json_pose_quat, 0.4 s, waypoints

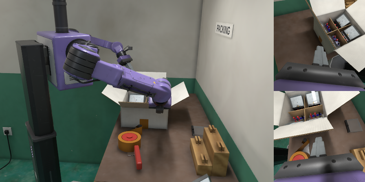R 348 -407 172, 44 55 -71, 78 -63 0, 0. L 525 103 229, 19 -67 -72, -96 -27 0, 0. Base. Camera -286 -1157 601, 53 78 -32, 83 -56 1
{"right": {"position": [0.348, -0.407, 0.172], "rotation": [0.166, -0.835, -0.396, -0.345], "gripper": 0.000}, "left": {"position": [0.525, 0.103, 0.229], "rotation": [0.228, 0.740, -0.558, 0.299], "gripper": 0.000}, "base": [0.000, 0.000, 0.000]}

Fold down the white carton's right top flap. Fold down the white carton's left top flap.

{"right": {"position": [0.388, -0.359, 0.217], "rotation": [0.162, -0.841, -0.393, -0.335], "gripper": 0.001}, "left": {"position": [0.507, 0.078, 0.220], "rotation": [0.224, 0.742, -0.555, 0.302], "gripper": 0.001}}
